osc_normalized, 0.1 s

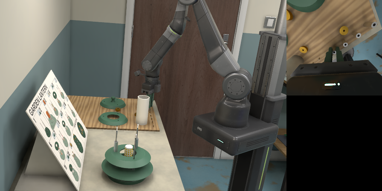R 243 -364 856, 0 0 -100, -89 -45 0, 11. Base. Camera 1223 917 1478, -56 -76 -34, -82 56 9

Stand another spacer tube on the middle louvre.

[0.000, -0.004, 0.107, 0.004, 0.002, 0.000, 0.88, 0.000, 0.000, 0.000]
